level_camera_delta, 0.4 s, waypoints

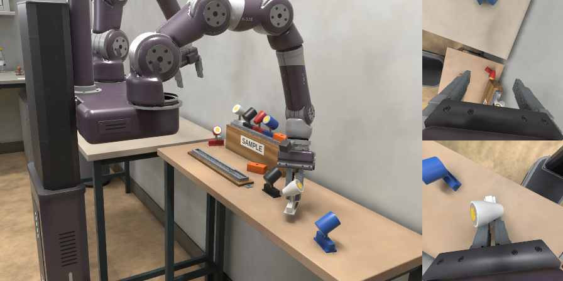R 235 450 1000, -5 96 -28, -92 6 38, 14. L -78 231 1614, 18 94 28, 73 -32 60, 94. Base. Camera 507, 1 29 96, 100 -3 0

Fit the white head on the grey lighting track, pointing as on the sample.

R448493537508565497486 L500500500 B500500500
